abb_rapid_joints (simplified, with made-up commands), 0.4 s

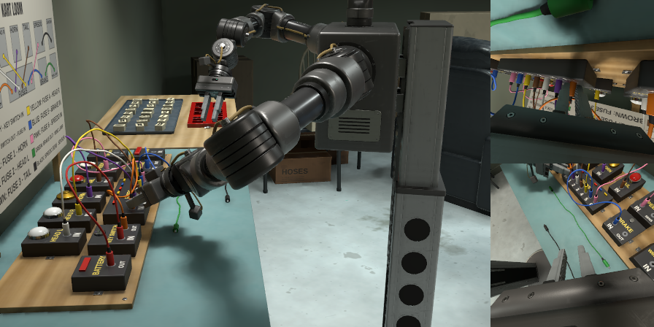R joints 103 39 -98 125 -44 6 97, 457 -66 181, 7 63 -77, 99 -11 0, 23. L joints 67 72 -103 129 7 -43 -100, 528 317 62, 83 -25 -50, 28 96 0, 12. Torso joints 707. Base. Camera 10 1455 536, 21 -93 -30, -98 -22 -1
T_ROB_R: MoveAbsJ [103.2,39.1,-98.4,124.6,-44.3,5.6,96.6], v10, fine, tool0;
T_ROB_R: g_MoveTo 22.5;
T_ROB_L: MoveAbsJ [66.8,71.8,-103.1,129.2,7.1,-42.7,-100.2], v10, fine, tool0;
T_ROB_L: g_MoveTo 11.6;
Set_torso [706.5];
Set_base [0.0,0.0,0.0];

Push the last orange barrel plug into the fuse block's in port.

T_ROB_R: MoveAbsJ [103.1,39.0,-98.4,124.5,-44.3,5.5,96.5], v10, fine, tool0;
T_ROB_L: MoveAbsJ [66.9,71.8,-103.1,129.2,6.8,-42.6,-100.0], v10, fine, tool0;
T_ROB_L: g_MoveTo 26.6;
